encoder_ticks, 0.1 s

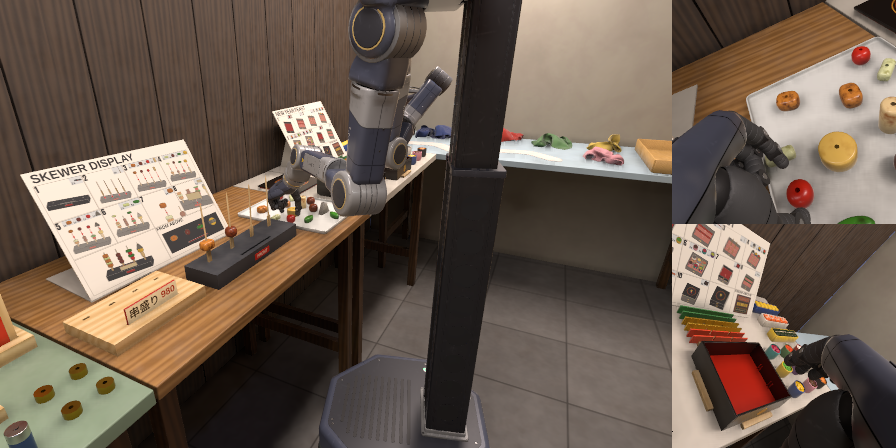R joints 98 3 26 120 45 -87 -47, 41 -560 253, 15 -31 -94, 40 -85 34, 96, tips 15 -12 123, 21 106 124, 4 106 125, -13 107 122, -28 104 102. L joints -32 13 -24 75 -8 -49 50, 382 -167 46, -9 -29 -95, -96 30 0, 25, tips 16 -19 124, 15 -75 126, 6 -43 74, -10 -40 66, -21 -39 60. Torso joints 690. Base. Camera 40 967 497, 16 -91 -39, -99 -17 -1
3168,2078,2341,3418,2564,1063,1518,96,15,-12,123,21,106,124,4,106,125,-13,107,122,-28,104,102,1682,2199,1773,2902,1952,1494,2615,25,16,-19,124,15,-75,126,6,-43,74,-10,-40,66,-21,-39,60,690,0,0,2048

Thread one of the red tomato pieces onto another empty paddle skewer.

3168,2078,2341,3418,2564,1063,1518,96,15,-12,123,21,106,124,4,106,125,-13,107,122,-28,104,102,1675,2201,1771,2869,1941,1524,2634,24,16,-19,124,15,-73,125,6,-43,74,-10,-40,66,-21,-39,60,690,0,0,2048
